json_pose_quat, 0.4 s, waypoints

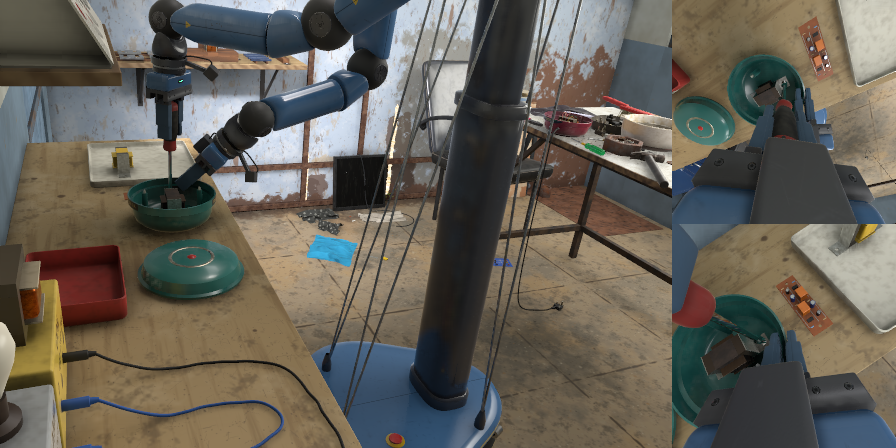R 531 -178 856, 65 -28 -71, -42 -91 -2, 11. L 563 -147 983, 2 -1 -100, -62 -79 -1, 30. Base. Camera 710 1100 1350, -36 -84 -41, -93 36 8
{"right": {"position": [0.531, -0.178, 0.856], "rotation": [0.074, 0.901, -0.200, 0.377], "gripper": 0.011}, "left": {"position": [0.563, -0.147, 0.983], "rotation": [0.001, -0.945, 0.327, -0.013], "gripper": 0.030}, "base": [0.000, 0.000, 0.000]}

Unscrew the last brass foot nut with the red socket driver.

{"right": {"rotation": [0.081, 0.903, -0.198, 0.373], "gripper": 0.000}, "left": {"position": [0.567, -0.148, 0.980], "rotation": [0.001, -0.974, 0.228, -0.002], "gripper": 0.000}}
